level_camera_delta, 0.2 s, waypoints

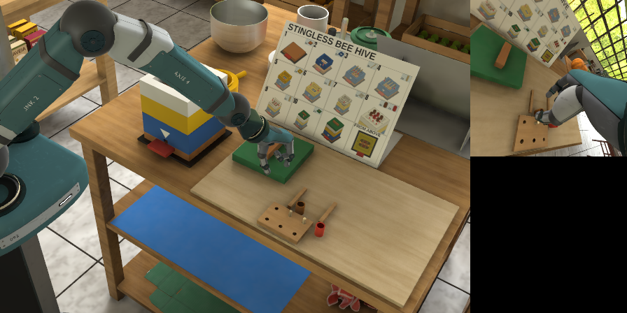R 137 915 1016, 11 99 -10, 88 -5 47, 24, tips 15 20 125, 15 74 126, 6 43 74. Base. Camera 1053, 2 66 75, 100 -4 0

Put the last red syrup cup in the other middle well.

R538521463499507499501t500500500m500500500
